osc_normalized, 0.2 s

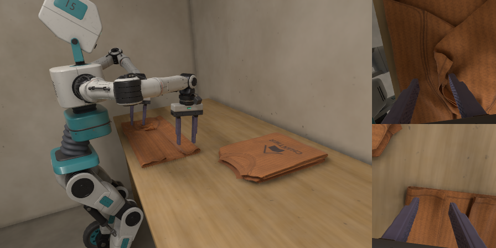R 364 -432 864, -13 2 -99, -98 17 13, 58. L 315 53 844, -20 3 -98, 96 -17 -21, 58. Base. Camera -112 -1317 1284, 45 83 -32, 85 -51 -10

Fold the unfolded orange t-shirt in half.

[0.004, 0.006, 0.050, -0.006, -0.049, 0.001, 0.10, -0.089, -0.031, -0.002, 0.000, 0.000, 0.000, 0.10, 0.000, 0.000, 0.000]
